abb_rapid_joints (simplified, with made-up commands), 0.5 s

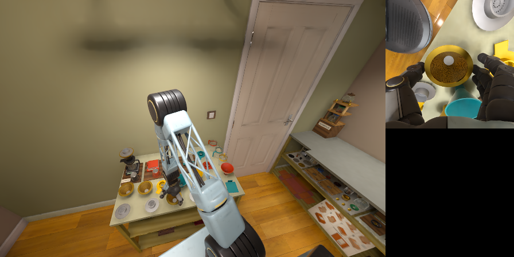R joints -7 45 1 133 -1 0 -11, 508 63 56, 3 1 -100, 94 33 3, 105, tips 0 -67 176, 30 72 179, 0 61 179, -30 72 178. Torso joints 631. Base. Camera 18 163 1000, 73 -38 -58, -46 -89 0
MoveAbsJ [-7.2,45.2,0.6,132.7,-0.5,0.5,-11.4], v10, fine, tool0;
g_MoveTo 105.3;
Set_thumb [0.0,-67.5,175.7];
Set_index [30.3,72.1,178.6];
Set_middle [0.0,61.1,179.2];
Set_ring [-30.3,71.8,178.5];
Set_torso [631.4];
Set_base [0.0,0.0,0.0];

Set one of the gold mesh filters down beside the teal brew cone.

MoveAbsJ [-7.2,45.2,0.6,132.8,-0.5,0.4,-11.4], v10, fine, tool0;
g_MoveTo 112.2;
Set_thumb [0.0,-71.3,175.5];
Set_index [30.3,75.2,178.7];
Set_middle [0.0,63.9,179.2];
Set_ring [-30.3,75.0,178.5];
Set_base [0.1,0.0,0.0];
